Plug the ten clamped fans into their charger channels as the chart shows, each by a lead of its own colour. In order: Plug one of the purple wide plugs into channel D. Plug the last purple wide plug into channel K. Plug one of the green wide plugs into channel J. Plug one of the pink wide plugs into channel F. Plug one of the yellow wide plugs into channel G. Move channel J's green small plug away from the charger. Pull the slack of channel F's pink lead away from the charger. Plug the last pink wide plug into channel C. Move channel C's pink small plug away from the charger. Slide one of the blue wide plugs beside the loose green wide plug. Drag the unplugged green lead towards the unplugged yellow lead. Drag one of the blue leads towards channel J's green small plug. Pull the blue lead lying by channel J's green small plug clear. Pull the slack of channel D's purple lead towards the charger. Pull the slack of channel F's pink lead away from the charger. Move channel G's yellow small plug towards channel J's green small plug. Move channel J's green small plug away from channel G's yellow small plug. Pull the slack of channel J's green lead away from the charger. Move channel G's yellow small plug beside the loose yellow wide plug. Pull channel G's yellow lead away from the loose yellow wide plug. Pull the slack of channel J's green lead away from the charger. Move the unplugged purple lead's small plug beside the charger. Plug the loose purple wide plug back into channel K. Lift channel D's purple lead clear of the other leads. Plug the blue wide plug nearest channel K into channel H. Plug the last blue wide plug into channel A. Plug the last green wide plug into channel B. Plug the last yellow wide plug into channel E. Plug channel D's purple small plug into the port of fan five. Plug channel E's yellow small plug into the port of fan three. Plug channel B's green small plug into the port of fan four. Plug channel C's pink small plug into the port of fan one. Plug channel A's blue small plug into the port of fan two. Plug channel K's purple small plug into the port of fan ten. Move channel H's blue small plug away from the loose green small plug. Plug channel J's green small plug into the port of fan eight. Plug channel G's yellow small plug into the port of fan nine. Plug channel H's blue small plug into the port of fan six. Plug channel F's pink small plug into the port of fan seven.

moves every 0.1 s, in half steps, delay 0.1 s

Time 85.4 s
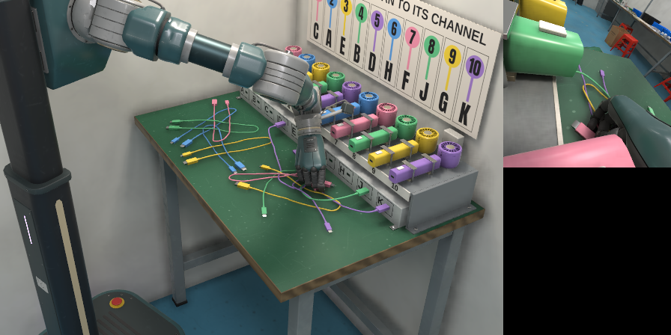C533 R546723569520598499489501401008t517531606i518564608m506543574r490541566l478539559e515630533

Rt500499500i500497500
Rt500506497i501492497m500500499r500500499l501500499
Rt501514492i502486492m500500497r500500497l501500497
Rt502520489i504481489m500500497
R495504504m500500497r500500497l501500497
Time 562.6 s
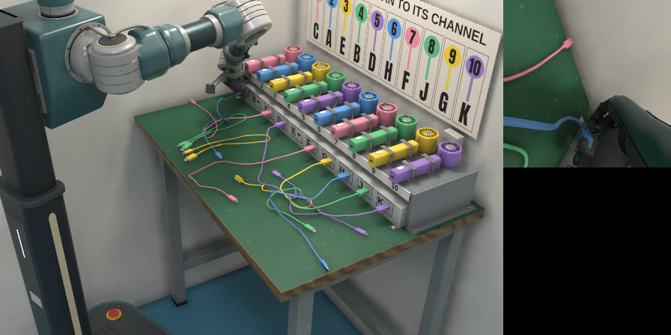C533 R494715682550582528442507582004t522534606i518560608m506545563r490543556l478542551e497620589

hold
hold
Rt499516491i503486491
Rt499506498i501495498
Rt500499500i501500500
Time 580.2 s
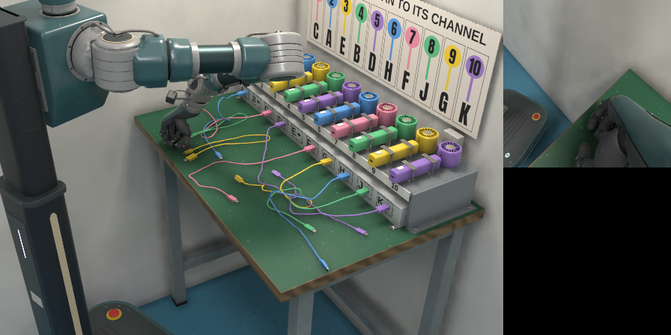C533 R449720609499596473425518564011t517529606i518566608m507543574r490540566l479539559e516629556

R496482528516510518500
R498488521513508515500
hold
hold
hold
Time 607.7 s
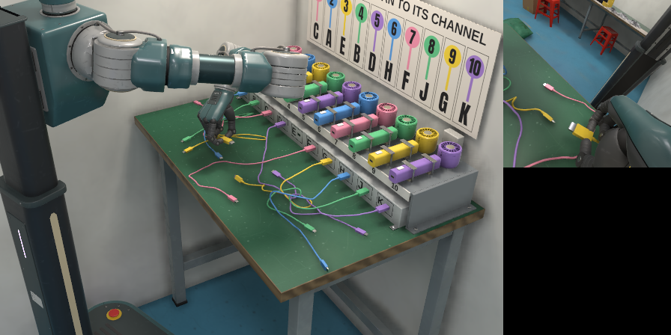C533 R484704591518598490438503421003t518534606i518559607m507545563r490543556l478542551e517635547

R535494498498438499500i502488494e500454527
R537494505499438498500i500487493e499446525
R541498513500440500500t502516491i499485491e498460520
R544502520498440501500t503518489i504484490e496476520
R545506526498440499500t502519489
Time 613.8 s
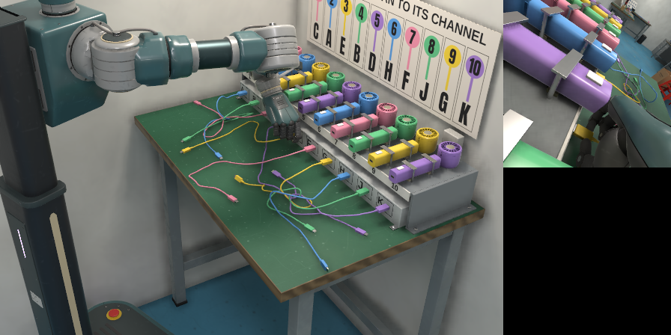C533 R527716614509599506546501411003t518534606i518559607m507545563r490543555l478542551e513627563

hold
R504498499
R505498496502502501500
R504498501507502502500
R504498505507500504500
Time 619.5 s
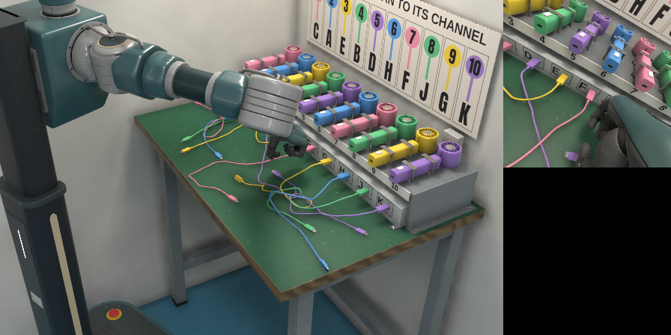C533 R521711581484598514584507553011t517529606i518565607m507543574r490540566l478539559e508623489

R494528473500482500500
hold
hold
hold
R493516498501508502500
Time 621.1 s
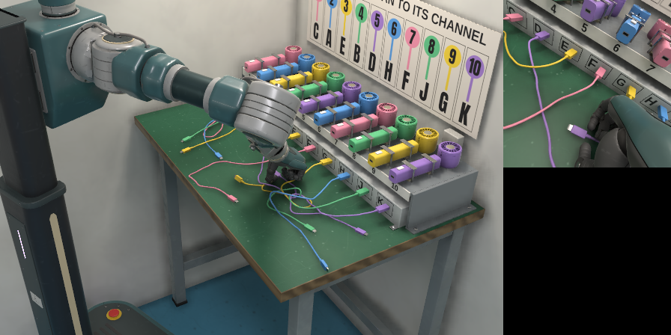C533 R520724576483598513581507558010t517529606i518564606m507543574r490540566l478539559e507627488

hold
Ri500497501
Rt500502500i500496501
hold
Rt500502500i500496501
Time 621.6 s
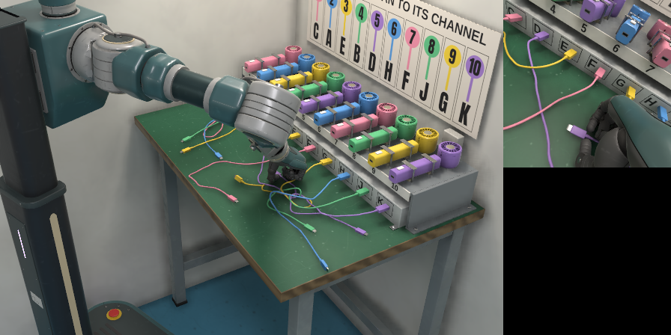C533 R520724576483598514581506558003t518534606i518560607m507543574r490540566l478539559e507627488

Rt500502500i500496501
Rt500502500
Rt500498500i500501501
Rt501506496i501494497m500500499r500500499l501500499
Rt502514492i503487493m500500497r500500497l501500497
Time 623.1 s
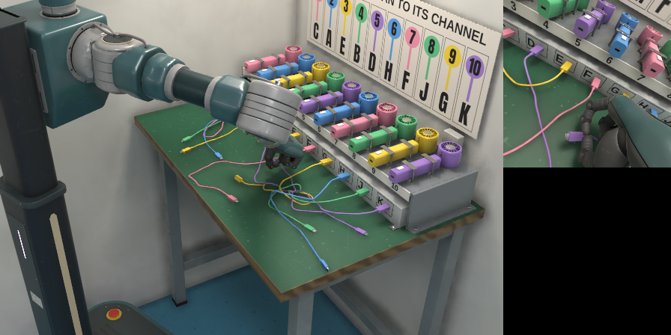C533 R518716581483597515588508547000t517539606i525551607m507543564r490541557l479540552e508626489

R488476537499550498500t502511494i497492495l500501499e527512555
R488478537499558498500t503513493i499489493m500501499r499502499
R488480537499560498500t505515491i502487491l500501500
R491480538501560498500t505517489i503485489
R490482536499562498500t505519487i503483487e527504594
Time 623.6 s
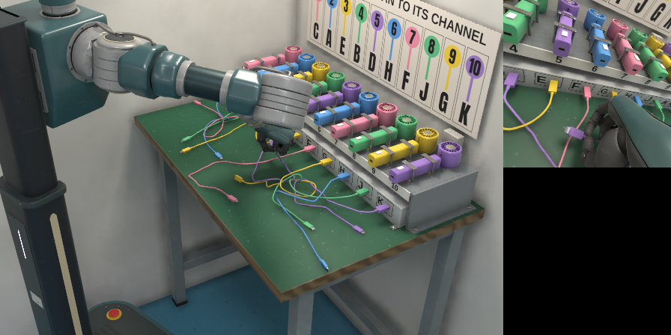C533 R516710591493598521600506503000t515540606i519553608m507545563r490543556l478542551e514629504

R490484530499562498500t506520486i504481486e520502594
R492484528499562498500e513506590
R492486523498562499500e507510584
R492488521498558499500t506521486
R494492514498536499500
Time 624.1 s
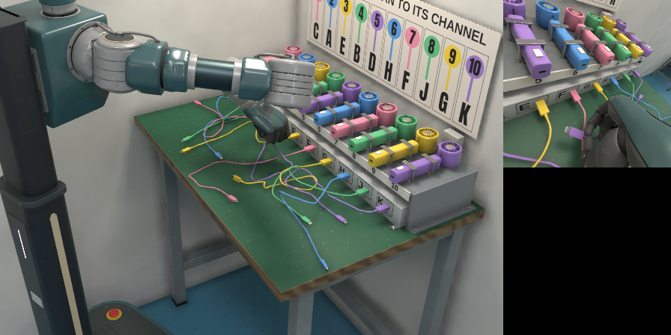C533 R515706598506598521587505451000t515540606i519553608m507545563r489543556l478542551e519631527

R495496506499514498500t506519487i504482487
Rt506517488i504483488
R498500499t505513492i503487492m500501499r500501499l500500499
Rt504511494i502490494
hold
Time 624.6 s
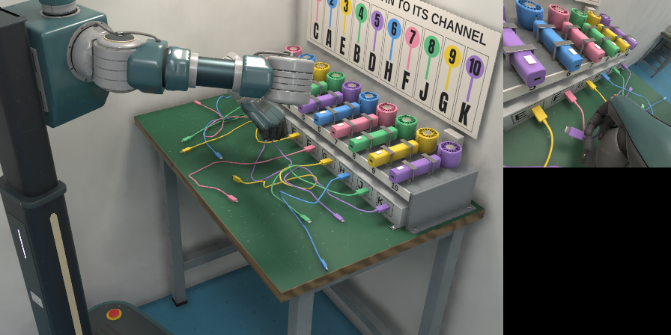C533 R515706599510598520581504442000t514540607i519553609m507545562r490543555l478542550e519632534

Ri502490493l501500500
R498500501
hold
hold
R498498501
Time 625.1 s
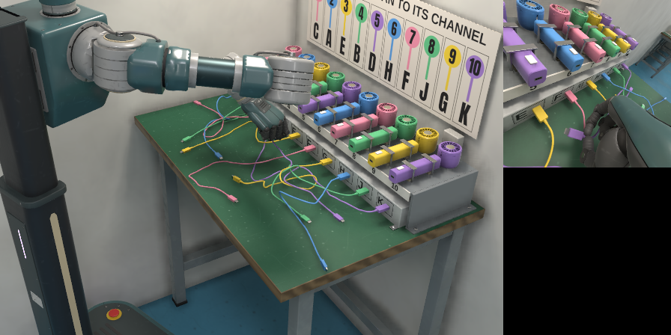C533 R515706599509598520581504442000t515540607i520553609m507546562r490544555l478542550e519632534

hold
hold
R497498503506488498500
R495498506513476494500
R495498504517470493500
R495496506517470493500
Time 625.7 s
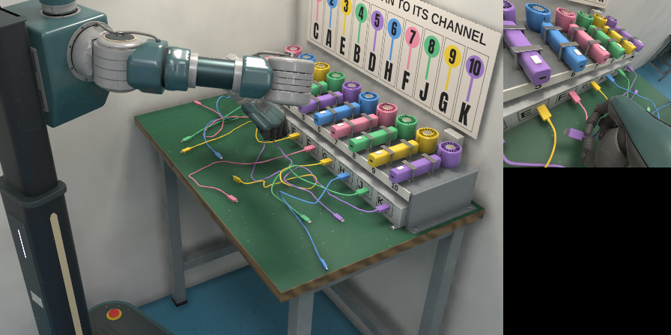C533 R515706600509597524586505448000t515540607i520553609m507546562r490544555l478542550e519631531

R496496507517468493500
R494496508517468493500
R492498509515470493500
R491496511513472494500
R492496515511476495500
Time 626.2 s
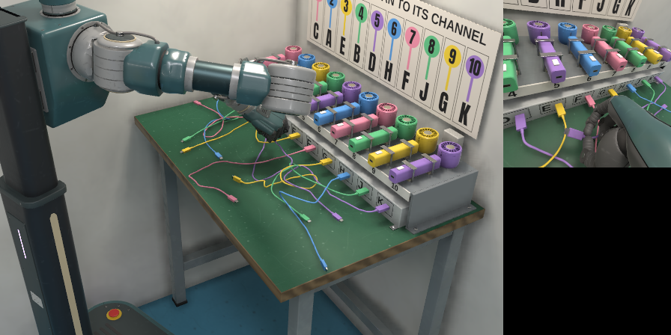C533 R515705602506592538596505472000t515540607i520553609m507546562r490544555l478542550e518631520

R492496515508482498500
R490496516506486498500
R490496516504488499500
R490496514504490499500
R491496513502492499500
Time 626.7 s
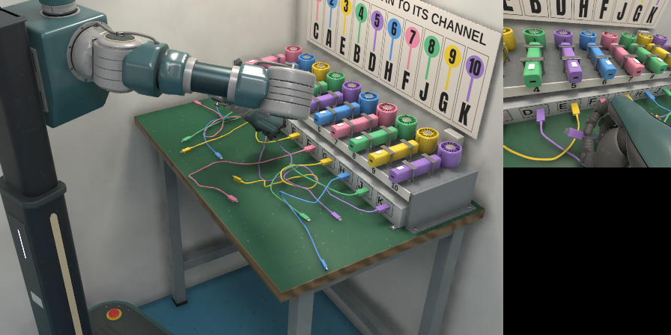C533 R513704606501589546599504490000t515540607i520553609m507546562r490544555l478542550e518631517

R492498509502494499500
hold
hold
hold
hold
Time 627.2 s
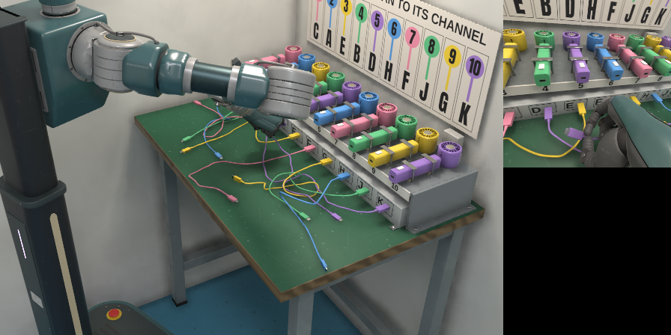C533 R511704608499588547600503495000t515540607i520553609m507546562r490544555l478542550e518631517

hold
R498496499
hold
hold
hold
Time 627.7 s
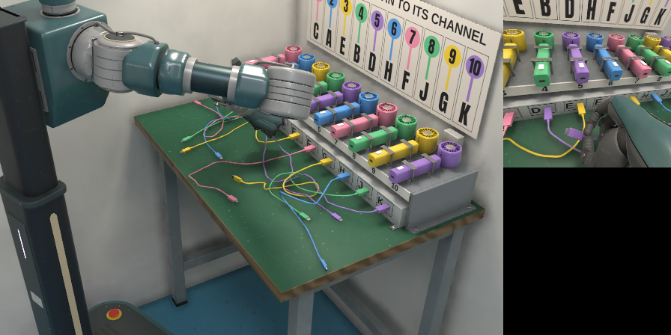C533 R511704608499588547600503495000t515540607i520553609m507546562r490544555l478542550e518631517

R494498506
R490496514
R488496516498498501500
R488494516
R488494516500498500500
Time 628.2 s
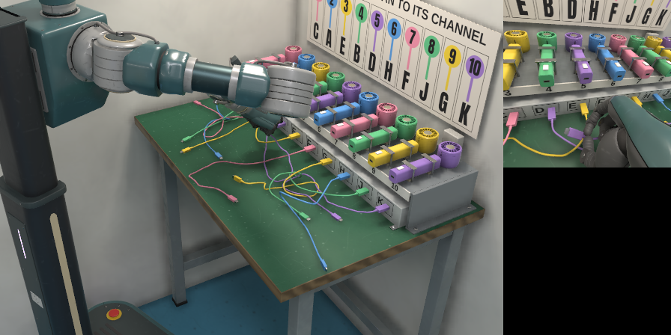C533 R510703610499588547600504496000t515540607i520553609m507546562r490544555l478542550e518631520

R488494516
R488496516e503494522
R486494517e503492524
R488494516500498500500e501496518
R488494516e500502515
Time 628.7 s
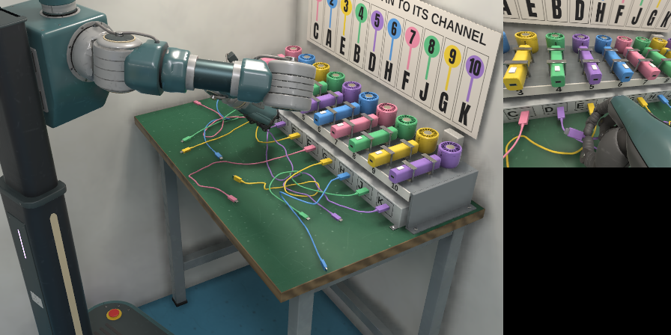C533 R508702614499588547600504496000t515540607i520553609m507546562r490544555l478542550e519630525

R488494516500498500500
R486496517
R486496517
R488496514
R492496509499498498500
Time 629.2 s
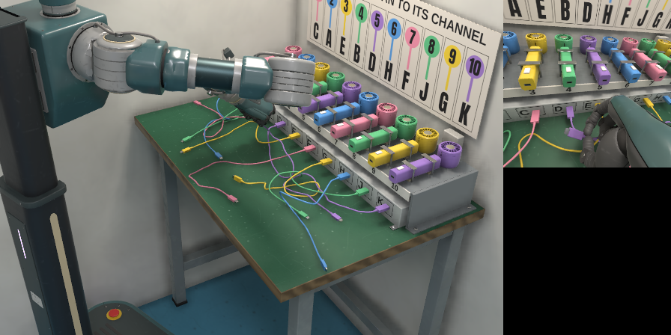C533 R505701619498588547600504498000t515540607i520553609m507546562r490544555l478542550e519631530

hold
R498498501500500500500
hold
hold
hold
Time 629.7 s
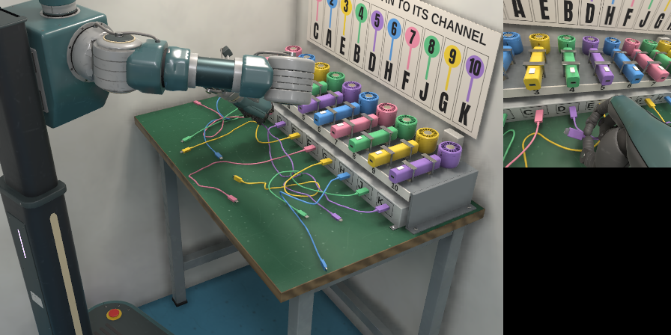C533 R504701620498589546600504498000t515540607i520553609m507546562r490544555l478542550e519631531

hold
hold
hold
hold
hold
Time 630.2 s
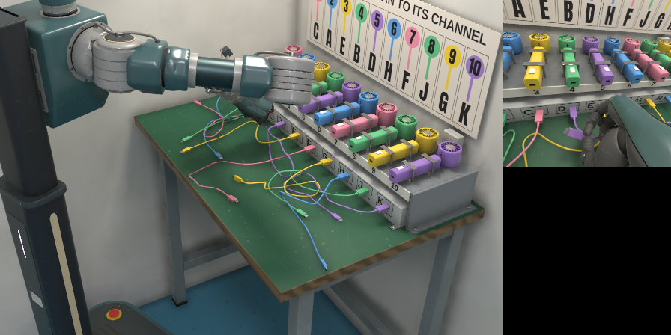C533 R504701620498589546600504498000t515540607i520553609m507546562r490544555l478542550e519631531

R489510491488492502500
R480522483476484503500
R475528478468478505500
R475528478468478505500
R475528478468480505500
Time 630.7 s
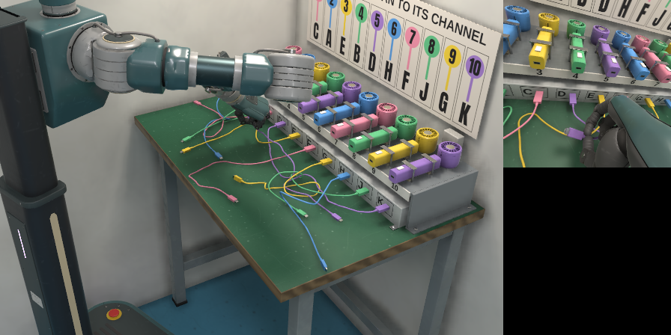C533 R501706616491595531599507509000t515540607i520553609m507546562r490544555l478542550e519630532

R475532478470480505500
R478534482474482504500
R485536484480484502500
R488536487484488501500
R490534488487490500500
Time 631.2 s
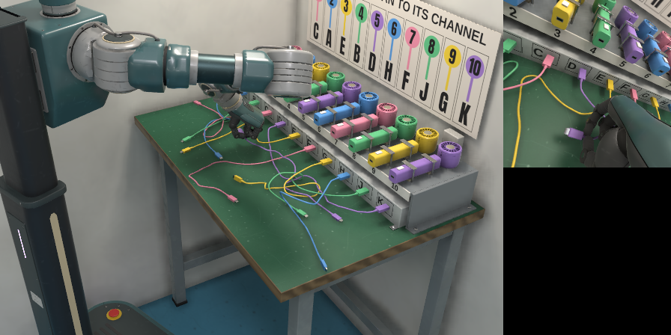C533 R496715610485599507597514522000t515540607i520553609m507546562r490544555l478542550e519630537

R493530492492492500500
R496526495
R497524497498498499500
R497520497
R498510499
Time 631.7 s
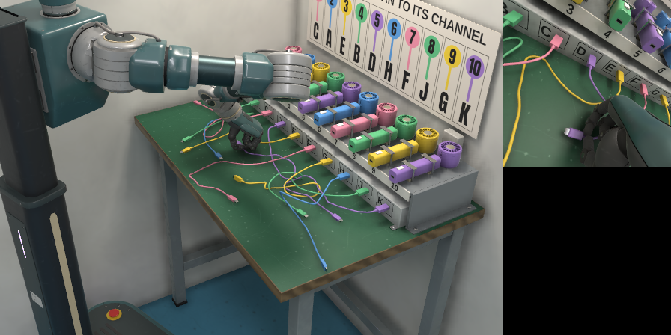C533 R495722608485599500595515526000t515540607i520553609m507546562r490544555l478542550e518633539

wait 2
Rm500499501r500499501l500500501
Rt503505496i500494495m500499503l501499502
Rt503496498i499504498m500498507r500499504l501498505
Rt502489500i498512499m500499506r500498508l501497506
Rt502488502i498513500m500499508r500498505l501498507
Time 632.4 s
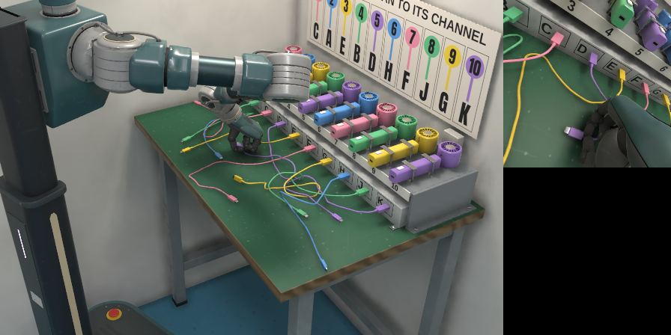C533 R495723608485599500595515526000t516539606i519553607m507544565r490543557l478541552e518634540

Rm499500506r500499503l500499504
Rt500497500r500500502
Rr500500502l500500501
Rr500500502
Ri500500501r500500502
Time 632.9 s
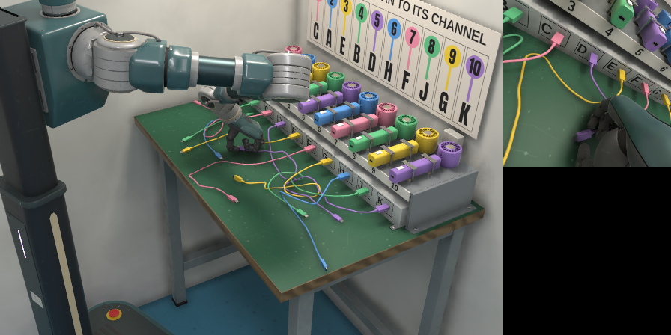C533 R495723608485599500595515526012t517528607i517566607m506543574r490541564l478539559e518634540

R498500501502500499500
R498498499510494499500r500499501
R498494499518488497500
R499488496520484498500e503494453
R499482496521484500500e501490449
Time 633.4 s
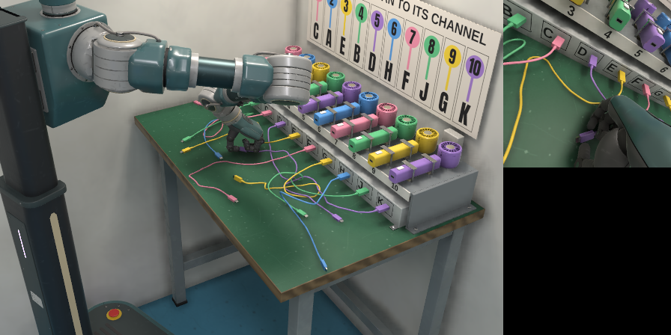C533 R495722608486599506594512531012t517528607i518566608m506543574r490540566l478539559e518634536

R499478496521482500500e500488446
R497480497519482501500
R498486499513488500500
hold
hold
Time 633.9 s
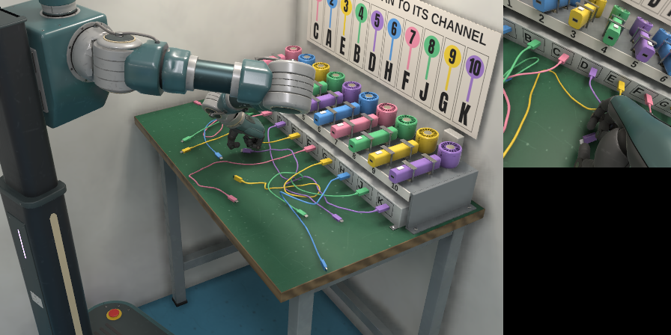C533 R495718608484597519589506545012t517528607i518566608m506543574r490540566l478539559e518632525

hold
hold
hold
hold
R503500497500486500500
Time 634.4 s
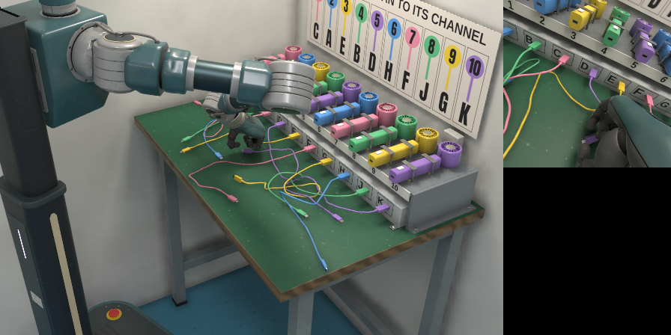C533 R495718608483597520589506545012t517528607i518566608m506543574r490540566l478539559e518632524

R507498496502474499500
R511496495501468498500
R511496495501466498500e493498456
R511498495501466498500e490506455
R510498493503468497500e491502457
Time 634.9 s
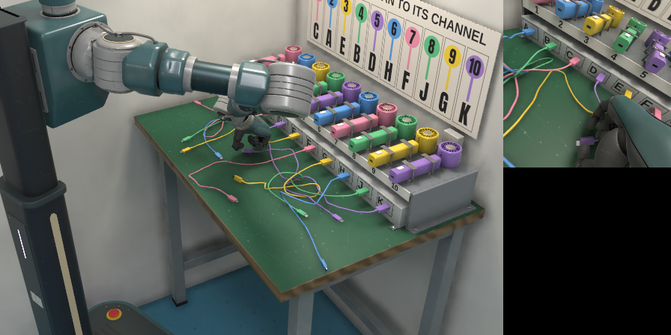C533 R498718607480597516576505565012t517528607i518566608m506543574r490540566l478539559e518630518

R509496495503468497500e493496469
R509498495501468498500e494496473
R511498495501468498500e494494475
R508498493501466498500e495494476
R509496495503466497500e497490482
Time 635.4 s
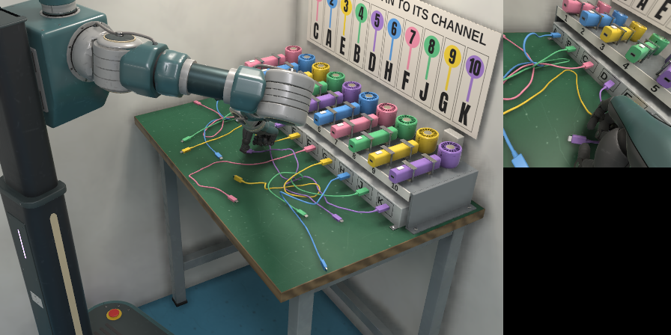C533 R501718606478597512554502584012t517528607i518566608m506543574r490540566l478539559e516630510

R509498495503470497500e500484492
R506498498502480499500e501490502
R500498500500492500500
hold
R498498499
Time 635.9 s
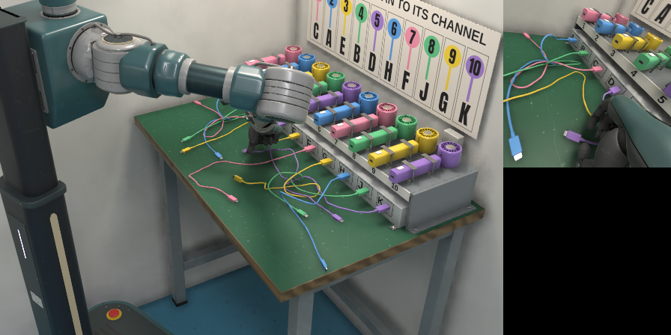C533 R503717605477597509538500592012t517528607i518566608m506543574r490540566l478539559e516628508

R498500499
R498508499507498502500
R496516499511496503500
R495518497511496503500
R498514499507496502500
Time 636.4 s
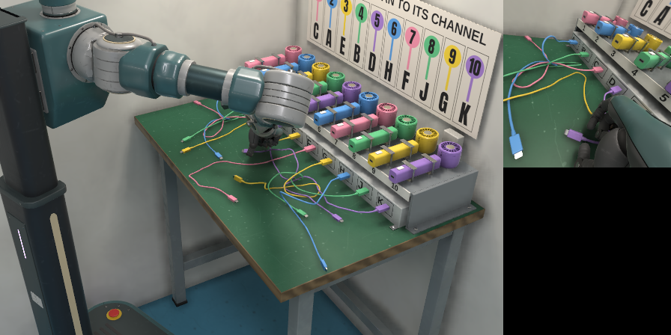C533 R503719605476596512537497593012t517528607i518566608m506543574r490540566l478539559e515629507

R498512499505498503500
R496510501
Re497512497
hold
R498500499
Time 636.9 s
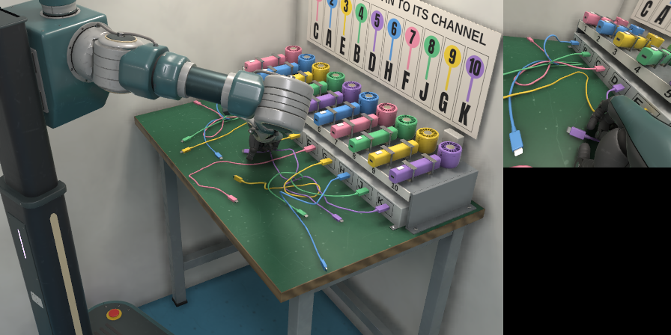C533 R502722605474595516536494593012t517528607i518566608m506543574r490540566l478539559e515632507

hold
hold
R498502499
R498504499
hold
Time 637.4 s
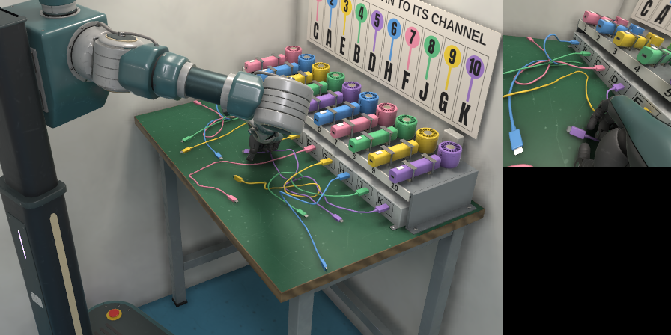C533 R503722605474595516536494593012t517528607i518566608m506543574r490540566l478539559e515632506

R498500501
hold
hold
hold
Rt500503500i500497500
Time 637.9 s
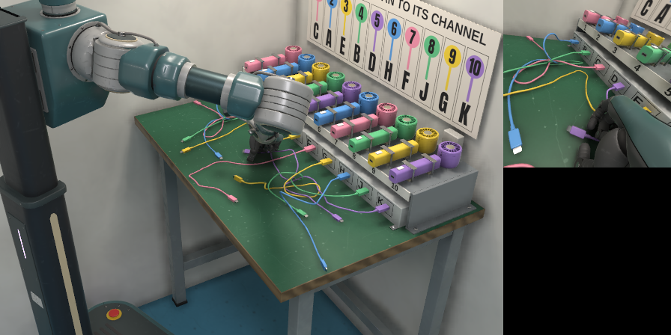C533 R503722605474595516536494593012t517528607i518566608m506543574r490540566l478539559e515632506

Rt500505500i500494500
hold
Ri501494500
Ri501494499
Rt500502499i501494499
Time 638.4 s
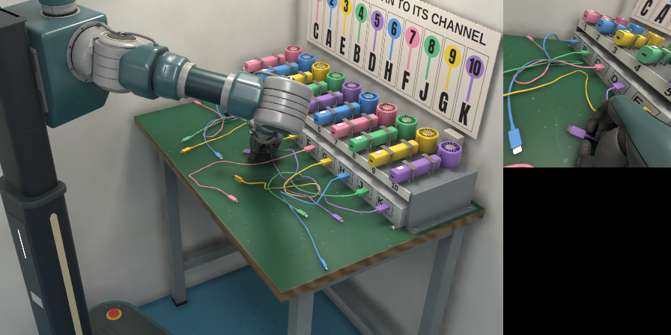C533 R503722605474595516536494593003t517533607i518559609m506543574r490540566l478539559e515632506

Rt500502500i500494500
Rt500503500i500495500
Rt500503500i501495499
Rt500499500i500497499
Rt501506496i501493496m500500499r500500499l500501499
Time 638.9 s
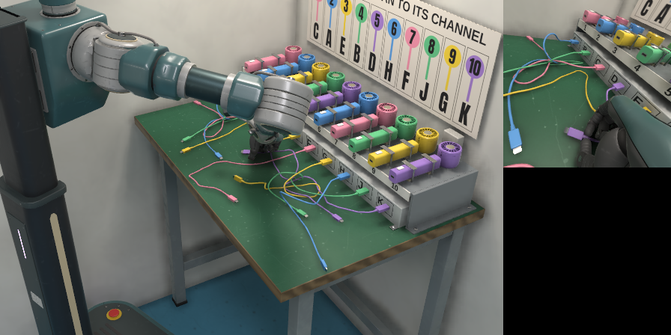C533 R503722605474595516536494593000t517535607i519553608m506543574r490540566l478539559e515632506

Rt502514492i503488492m500500497r500500497l501501498
Rt503519488i504483487l501501497
Rt502517491i503486490m500500497r500500497
Rt502512494i502489494m500500497r500500497l501500498
R496492499t502510495i502492495m500500497r500500497l500500498
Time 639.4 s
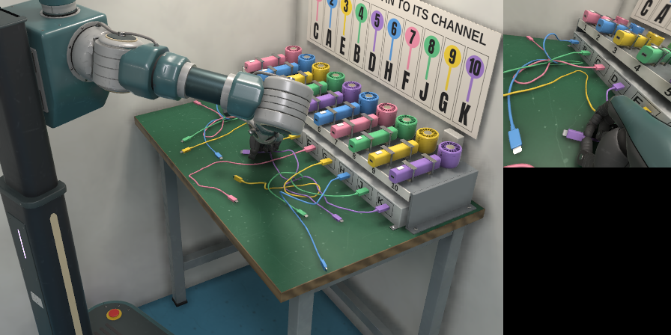C533 R503722605474595516536494593000t517537606i520550607m506543570r490540563l479540556e515632506

R496484499t501508496i501493496m500500497r500500497l500500498
R498478501t501505497i501495497m500500497r500500497l500500498
R498476501498504501500t501505498i501496498m500501498r500501499l500501499
R498474499494520502500m500501501r500502500
R498472499492540502500
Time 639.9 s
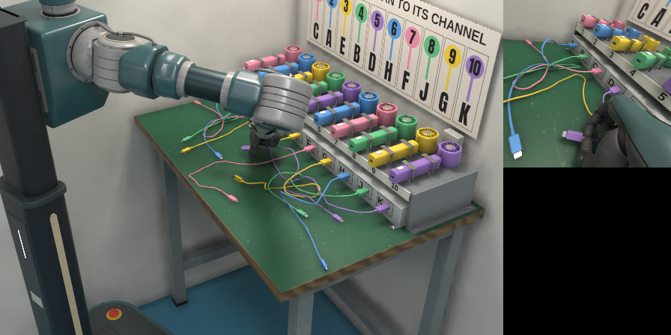C533 R503718605474595516538495592000t517536606i520550608m506544565r490540559l478540553e515630505

R501472498491552505500i500495497r500501501l500500501
R504472499491554505500m500500501
R504474499492552507500m500499502r500500501l501499502
R502474499492552509500r500499501
R500476500491552511500t501506497
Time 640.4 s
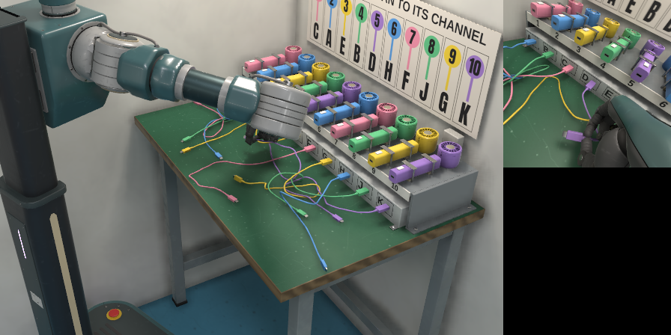C533 R504711604477595519574504567000t517536607i519550608m506543568r490541561l479540555e513633503

R500480500489550512500t501507497i501494496e511496528
R500482500490550514500
R502482499492550515500t502508496i502493495
R501480498493550517500t501505498i501495497
R501480498494550516500m500501501r500500501
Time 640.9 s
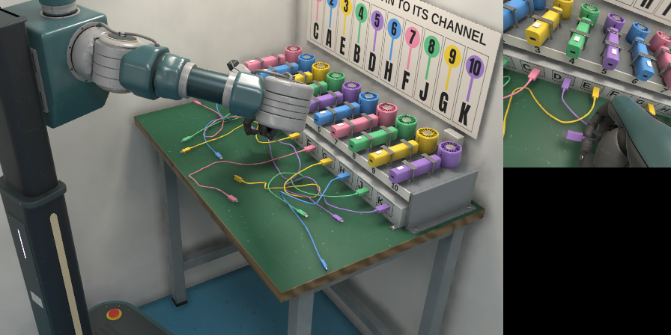C533 R505707604475594522593517531000t517537607i519550608m506543569r490541561l479540556e516633509

R502482499494550516500
R500482500497550518500
R500482500499550517500
R500482500501550516500
R502482499503552516500r500500499
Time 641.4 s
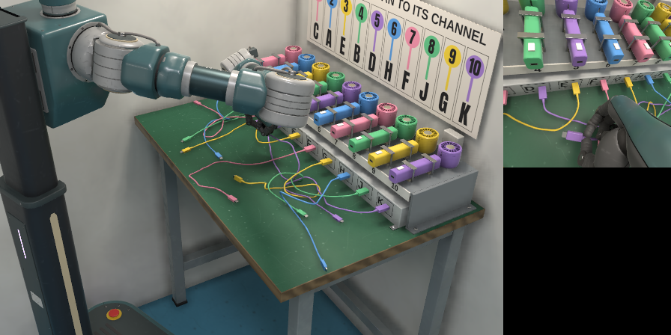C533 R506701604473591532593534483000t517536607i519551608m506544569r490541562l479540556e517633515

R506484498505552517500e501494504
R508486500507550517500e501492502
R511486501510550514500
R513486502512550511500
R516488504513550509500
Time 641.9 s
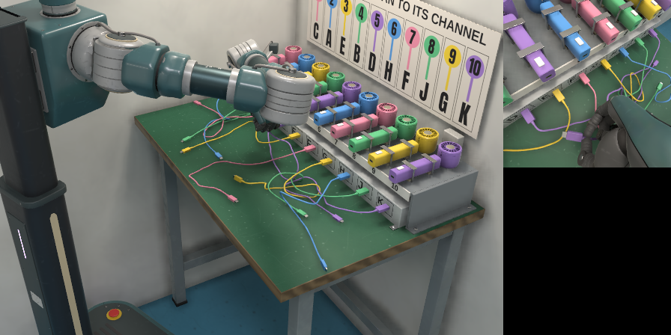C533 R508697605479584549571548448000t517536607i519551608m506544569r490541561l479540556e517632516

R518490503515550508500
R518490503515550508500
R523490508512542507500t501506497i501494496m500500499r499501499l500500499
R529492514509530503500
R521496513504516501500t502508496i502493495m500500497r500501498l500501498
